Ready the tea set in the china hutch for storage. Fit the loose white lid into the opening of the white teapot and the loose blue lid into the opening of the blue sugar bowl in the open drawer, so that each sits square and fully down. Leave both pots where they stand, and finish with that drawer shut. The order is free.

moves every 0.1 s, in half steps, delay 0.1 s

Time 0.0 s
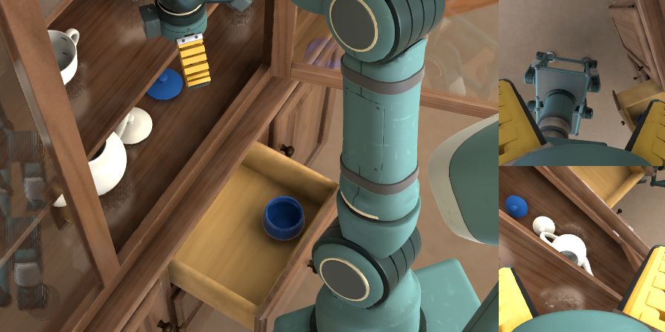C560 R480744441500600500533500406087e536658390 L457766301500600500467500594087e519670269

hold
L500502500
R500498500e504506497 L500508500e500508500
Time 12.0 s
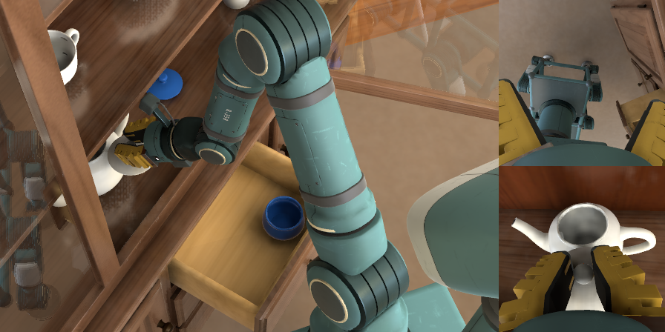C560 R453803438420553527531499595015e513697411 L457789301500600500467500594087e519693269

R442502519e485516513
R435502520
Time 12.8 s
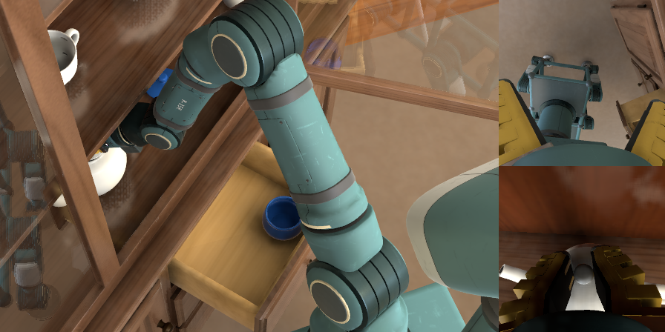C560 R431804445420553527531500595015e505703415 L457789301500600500467500594087e519693269

R500518500
R500518500
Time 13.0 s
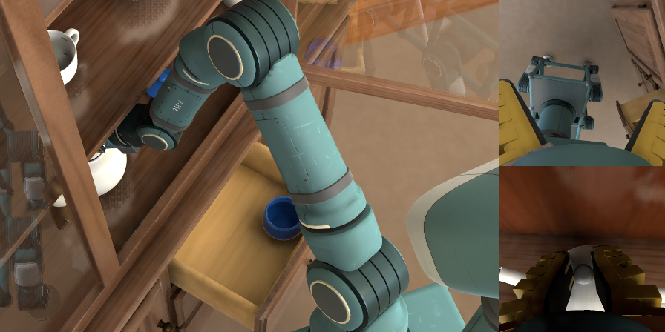C560 R430806446420553527531500595015e503705415 L457789301500600500467500594087e519693269

hold
hold
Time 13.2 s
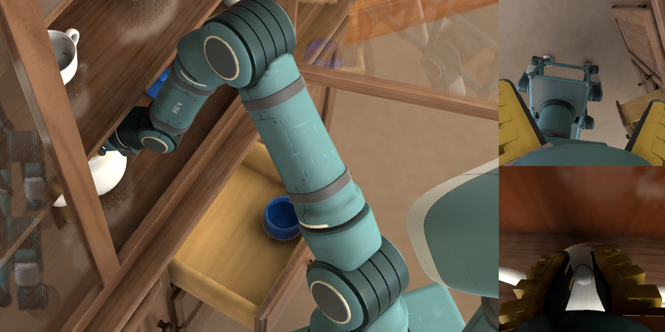C560 R430808445419553527531500595016e502706416 L457789301500600500467500594087e519693269

R501506503498500499500
hold
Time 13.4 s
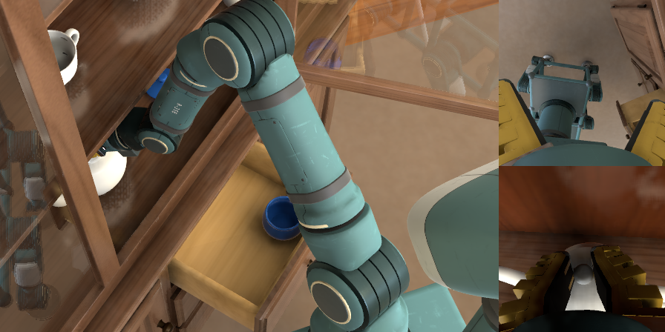C560 R430808445419553527531499595016e502706416 L457789301500600500467500594087e519693269

hold
R501506503500500500526
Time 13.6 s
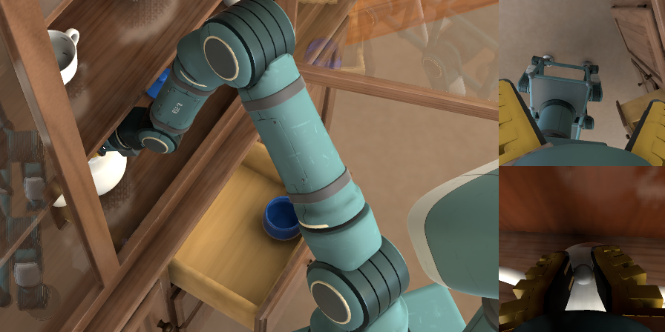C560 R430808445419553527531500595016e502706416 L457789300500600500467500594087e519693269

hold
hold
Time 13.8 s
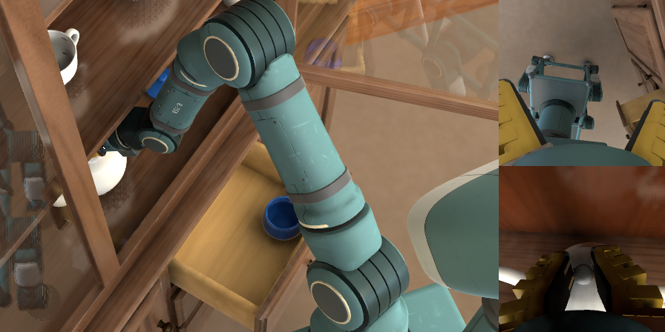C560 R430808445419552527531500595016e502706416 L457789301500600500467500594087e519693269

hold
hold
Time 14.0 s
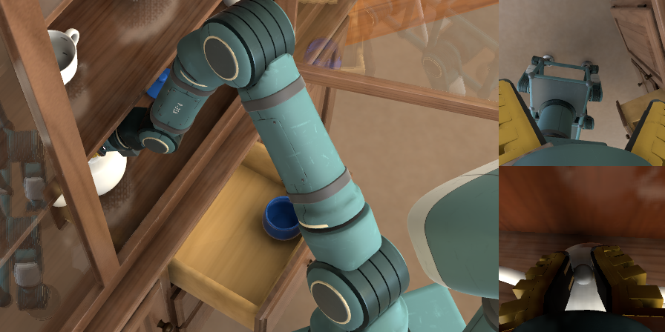C560 R430808445419552527531500595017e502706416 L457789301500600500467500594087e519693269

hold
R501498498
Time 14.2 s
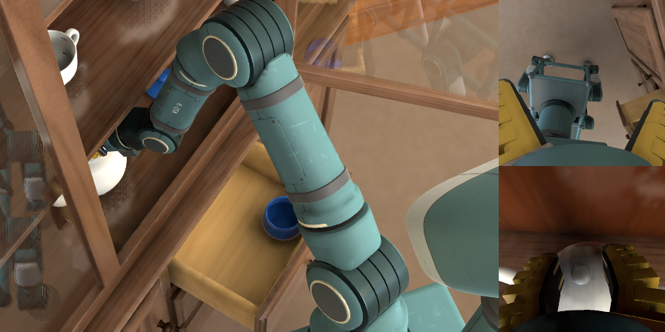C560 R430808446419553527531500595037e502706416 L457789301500600500467500594087e519693269

hold
hold
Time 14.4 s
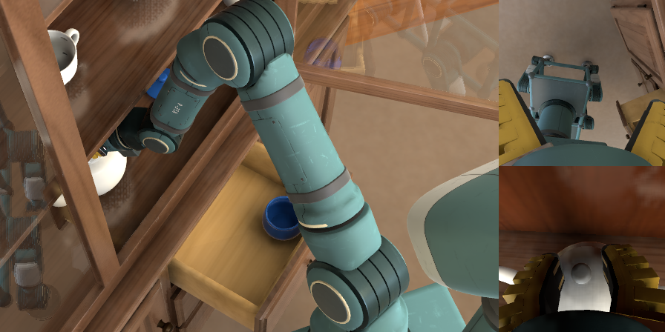C560 R430808446419553527531500595037e502706416 L457789301500600500467500594087e519693269

R521488492
R544480490498502499500
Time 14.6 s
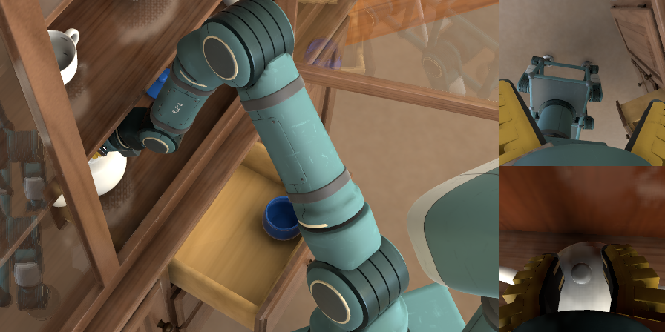C560 R430808446419553526531500595037e502706416 L457789301500600500467500594087e519693269

R566486509497504496500
R572502534496504494500
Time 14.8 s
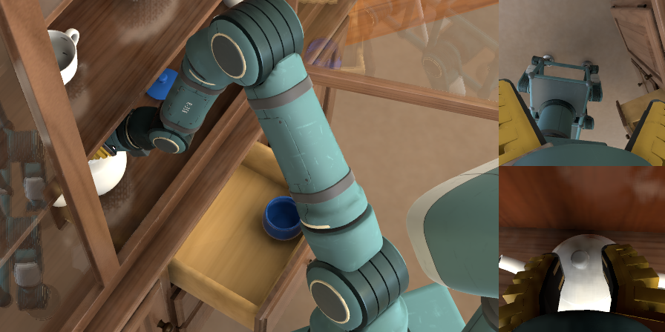C560 R436806444420553527532500595037e505703415 L457789301500600500467500594087e519693269

R573516556495506491500
R571524566496508489500
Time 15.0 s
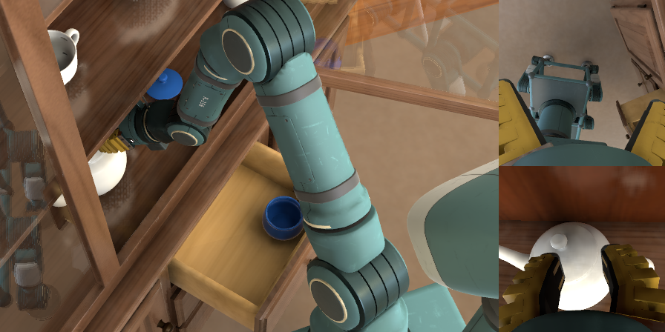C560 R446807451422557528534501594037e510702416 L457789301500600500467500594087e519693269

R567528573495510487500
R561532577495510487500
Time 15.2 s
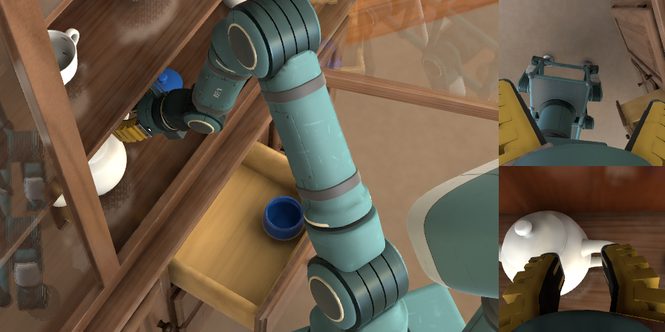C560 R453810459426561530538501593037e511703418 L457789301500600500467500594087e519693269

R553536580493510488500
R547540584493512486500e511532538
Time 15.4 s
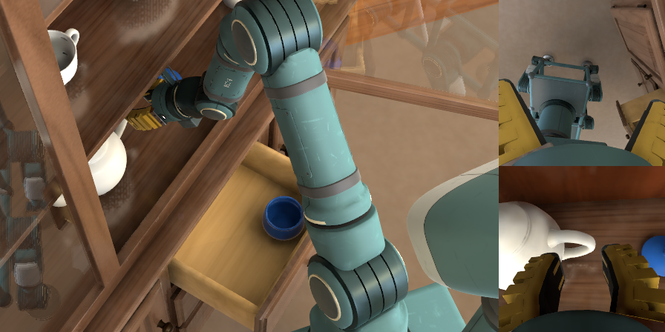C560 R458813465429564531540501592037e511704420 L457789301500600500467500594087e519693269

R540542589494512484500
R533544590494512484500
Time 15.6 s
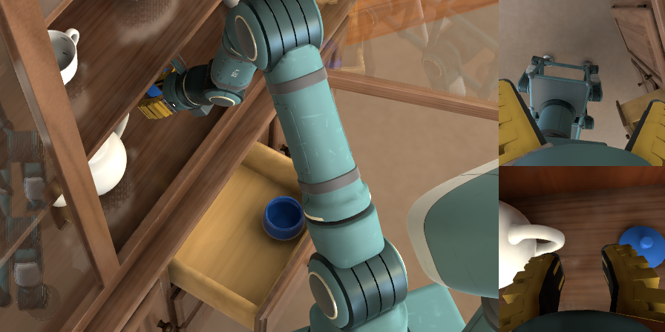C560 R462817474434568532544501590037e512708424 L457789301500600500467500594087e519693269

R526544590493512486500
R521544583493512486500
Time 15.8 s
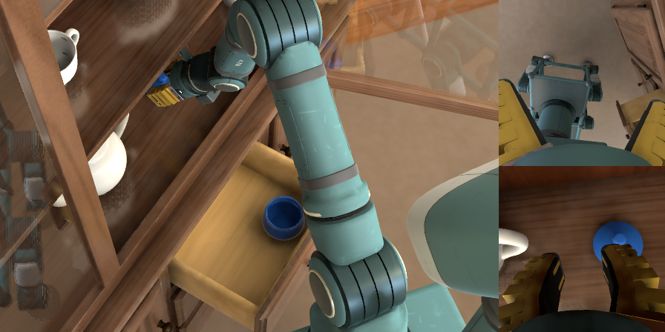C560 R466823486440573533549501587037e513715430 L457789301500600500467500594087e519693269

R501538564
R479530541500504496500
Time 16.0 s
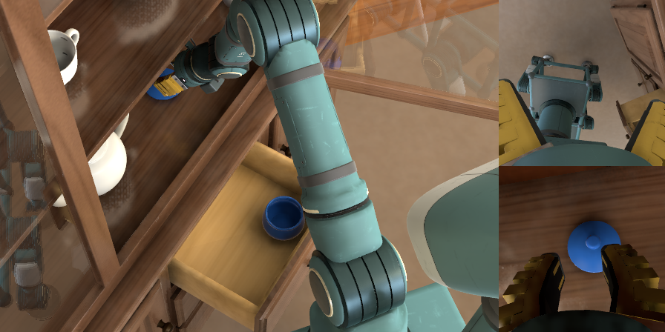C560 R468827492444576533551500586037e513718432 L457789301500600500467500594087e519693269

R478518518
hold
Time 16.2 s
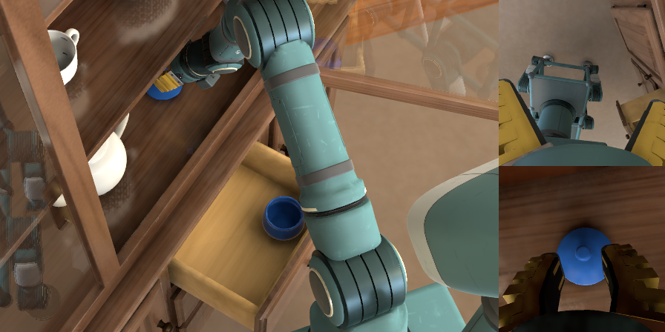C560 R464830496445577533552500585037e511723435 L457789301500600500467500594087e519693269

R500498500500500500500
hold
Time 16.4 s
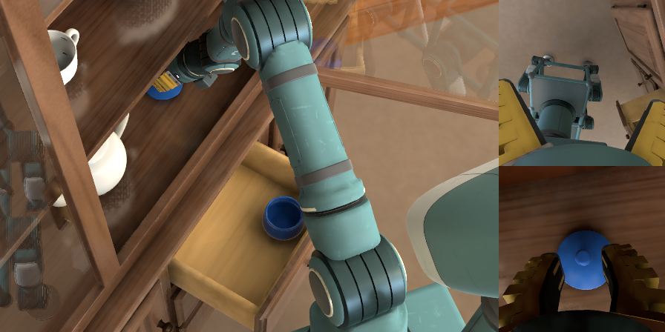C560 R465830496445577534552500585037e511723435 L457789301500600500467500594087e519693269

hold
R490518507
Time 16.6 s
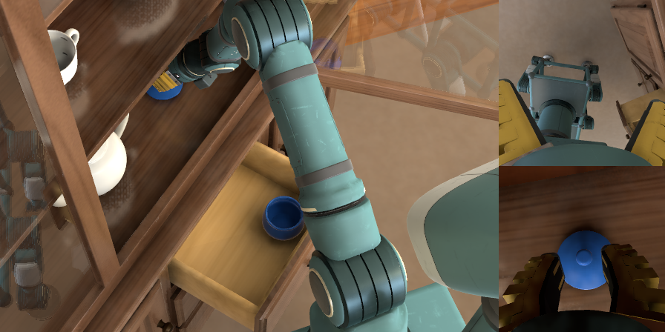C560 R464830496445577533552500585037e511723435 L457789301500600500467500594087e519693269

R481532513
R479536512
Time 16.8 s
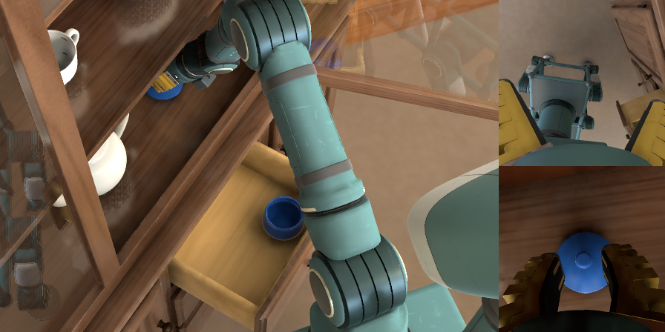C560 R463832497445577533552500585037e511724436 L457789300500600500467500594087e519693269

R482526509
R489514504
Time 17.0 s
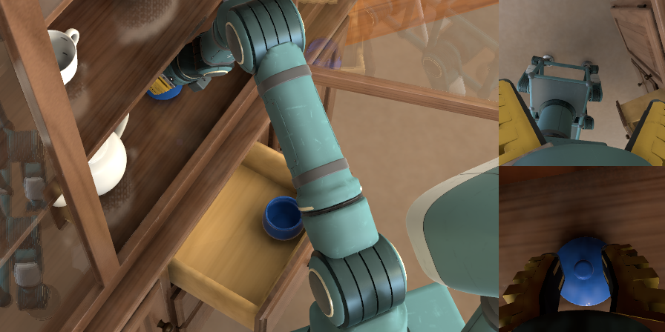C560 R461836498445577533552500585037e509728437 L457789301500600500467500594087e519693269

hold
hold
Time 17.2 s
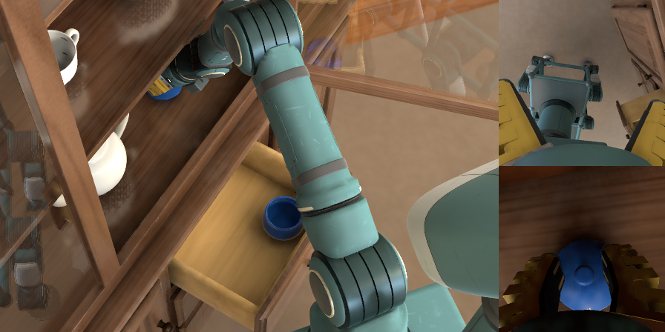C560 R460837498445577533552500586037e508730438 L457789301500600500467500594087e519693269

R502498501500500500463
hold
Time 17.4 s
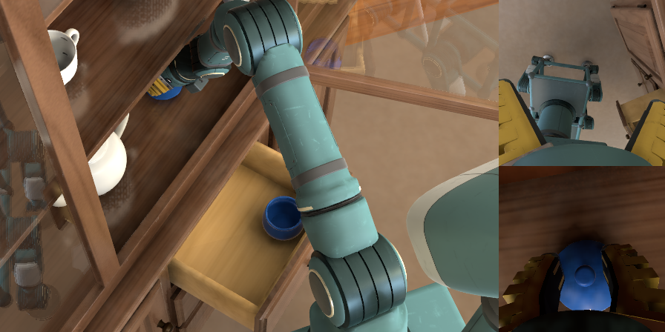C560 R460837498445577533552500586037e508730438 L457789301500600500467500594087e519693269

hold
hold
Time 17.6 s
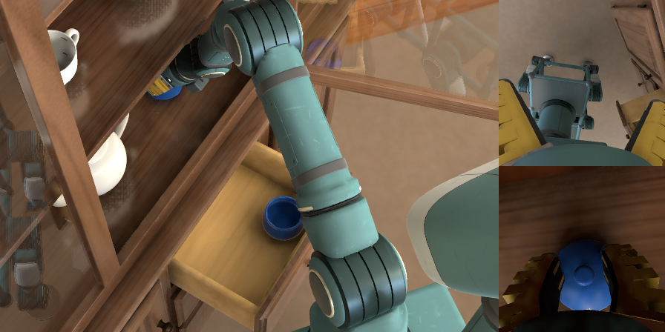C560 R460837499445577533552500585033e508730438 L457789301500600500467500594087e519693269

hold
hold
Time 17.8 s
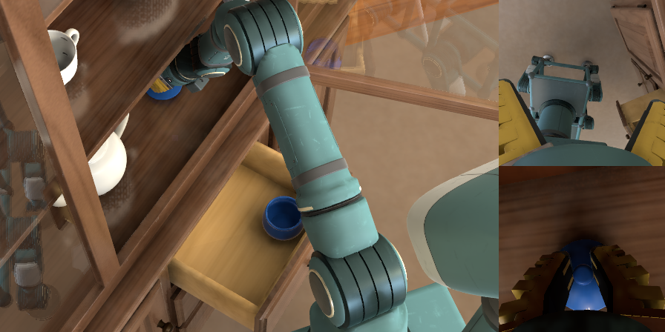C560 R460836499445577533552500585016e508730438 L457789301500600500467500594087e519693269

hold
hold
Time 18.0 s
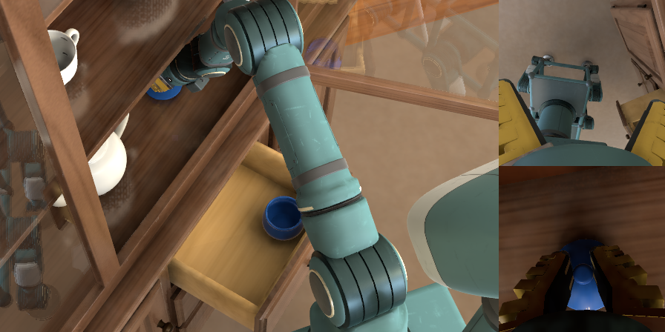C560 R460836499445577533552500585016e508730438 L457789301500600500467500594087e519693269

R511482490
R527462475500498500500
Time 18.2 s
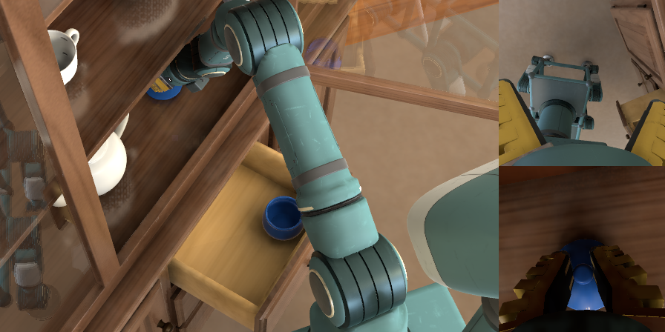C560 R460836498445577533552500586016e508730438 L457789301500600500467500594087e519693269

R548450459500494500500
R564452448500490500500
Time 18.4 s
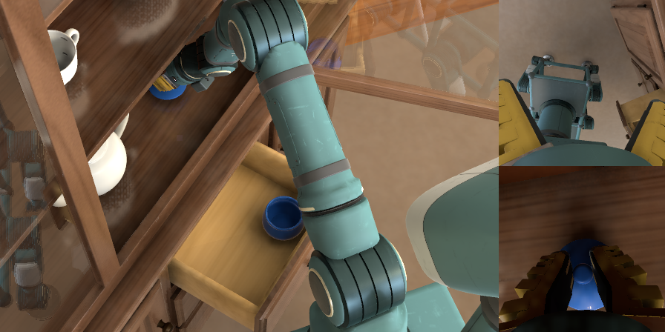C560 R464831495445577533551500586015e510725436 L457789301500600500467500594087e519693269

R572452445500488500500
R575454444500486500500
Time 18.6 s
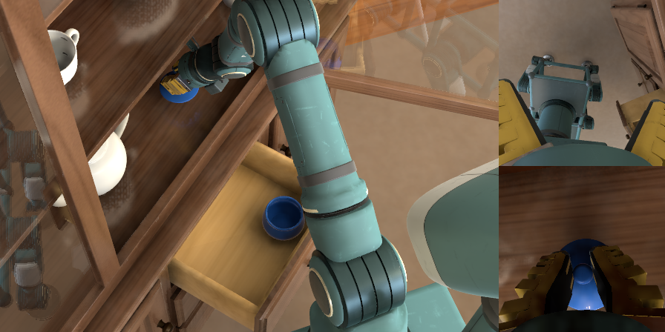C560 R471826489444576531548500588015e513719433 L457789301500600500467500594087e519693269

R576464441498480499500
R575476444498474499500
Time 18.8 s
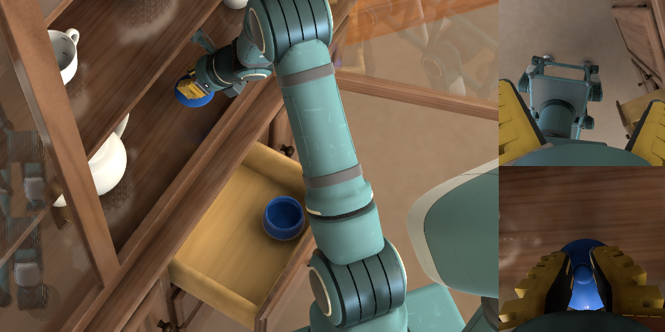C560 R481820482441577527541499591015e518709428 L457789301500600500467500594087e519693269

R568490450498468499500
R561500456499464502500
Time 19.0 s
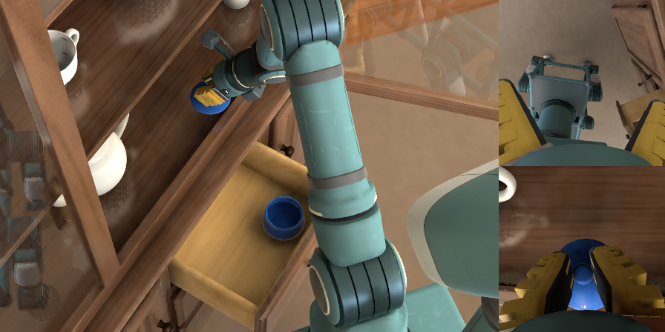C560 R489819476439577520530500595015e521707427 L457789301500600500467500594087e519693269

R557506458499462502500
R557508458498462499500
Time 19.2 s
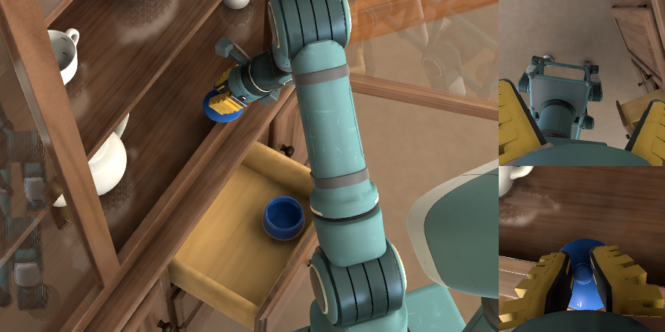C560 R493819473437576514521500598015e522707427 L457789301500600500467500594087e519693269

R556506460498464499500
R557506458500464500500
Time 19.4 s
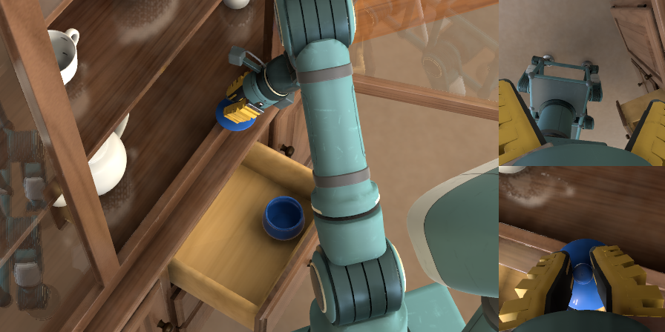C560 R499820468436577505507500600015e524707428 L457789301500600500467500594087e519693269

R557512458500464500500e523510513
R559522459500462500500
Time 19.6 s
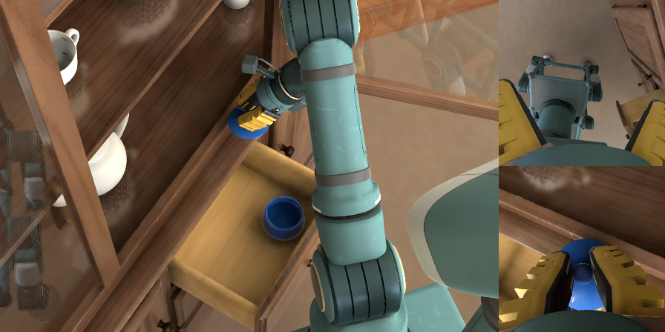C560 R505821464436576497494499600015e526708428 L457789301500600500467500594087e519693269

R561538460498462499500
R561554460498464499500
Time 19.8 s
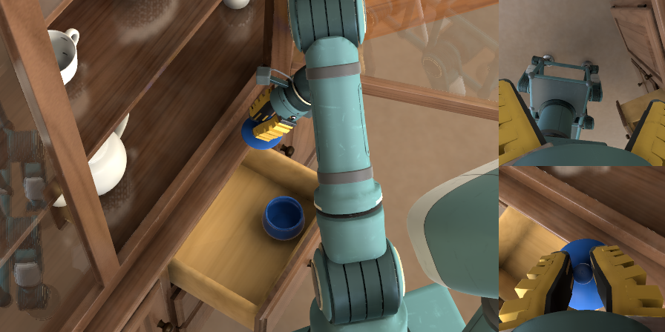C560 R513825459437577485477500597015e529711432 L457789301500600500467500594087e519693269

R560566462500468500500
R562574463500468500500
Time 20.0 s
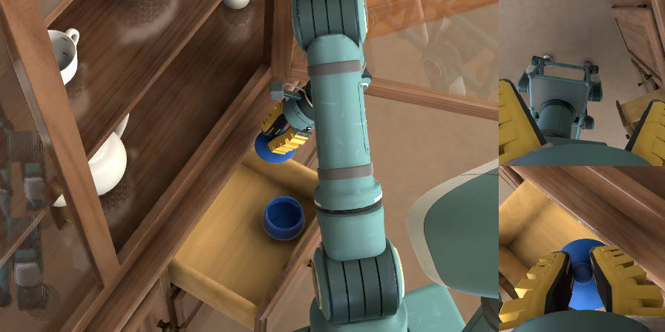C560 R518830455439576479468500595015e530714434 L457789301500600500467500594087e519693269

R558578465500470500500
R548578472501474498500
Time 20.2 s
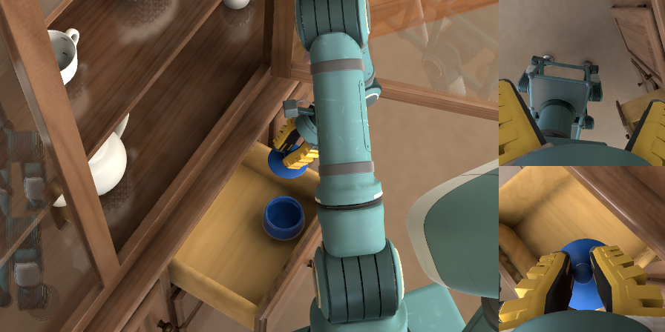C560 R524838452441576473458500591015e532720439 L457789301500600500467500594087e519693269

R531572481501484498500
R512558493
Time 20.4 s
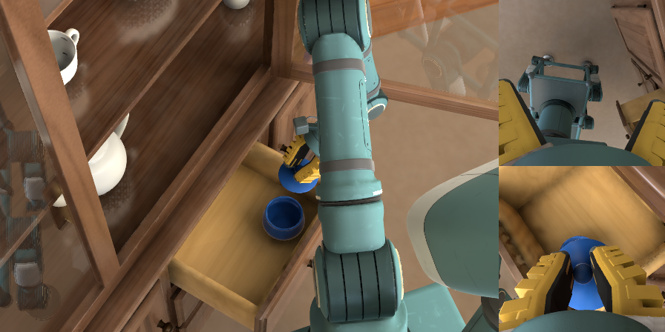C560 R529848449444576467449500586015e534731445 L457789301500600500467500594087e519693269

R501534498
R499512502
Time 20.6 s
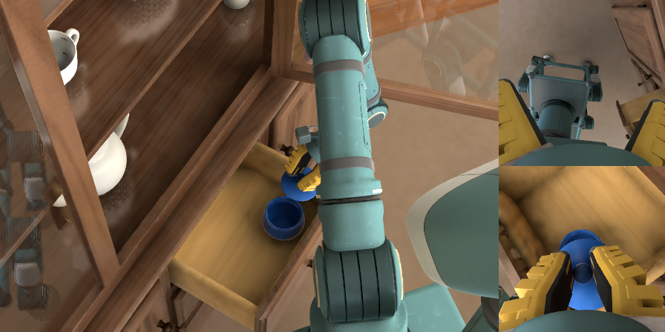C560 R530852448445576467449500586015e535734446 L457789301500600500467500594087e520693269

hold
hold
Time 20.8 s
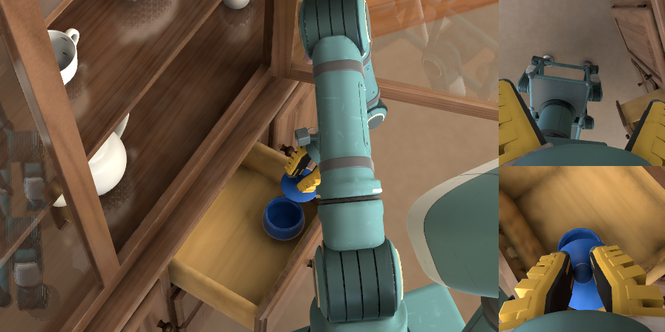C560 R530852448445577467449500586015e535735447 L457789301500600500467500594087e519693269

R486508487
R474518475
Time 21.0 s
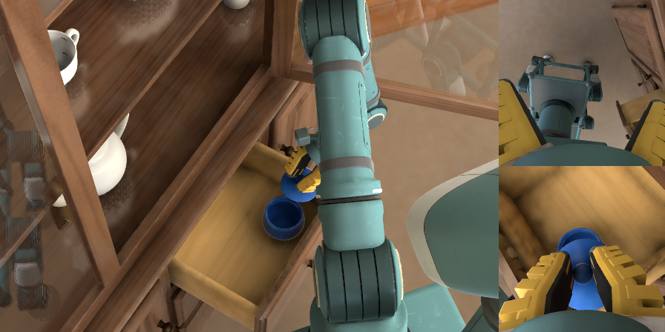C560 R530852448445577468449500586015e535735447 L457789301500600500467500594087e519693269

R469526468
R472530471
